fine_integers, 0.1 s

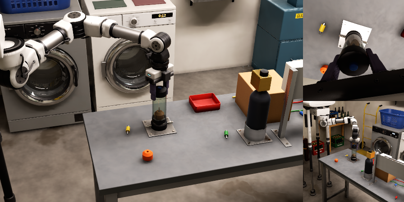R 785 34 163, 0 -1 -100, 87 49 0, 57. Base. Camera 389 -1380 1029, 21 83 -52, 97 -25 0
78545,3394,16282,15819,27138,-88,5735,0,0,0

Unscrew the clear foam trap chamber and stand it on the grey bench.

78451,3432,16263,15793,27163,-79,4768,3,2,1
